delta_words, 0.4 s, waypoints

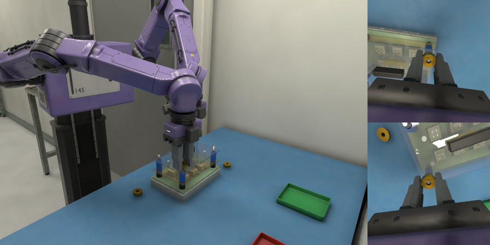R 2 344 608, 0 100 0, 74 0 67, 26. L 31 346 787, 1 100 0, 67 0 74, 25. Base. Camera 457, 0 35 94, 100 -1 0

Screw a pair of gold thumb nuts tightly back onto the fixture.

R right 0 cw 61 close 26 L left 1 cw 60 close 25
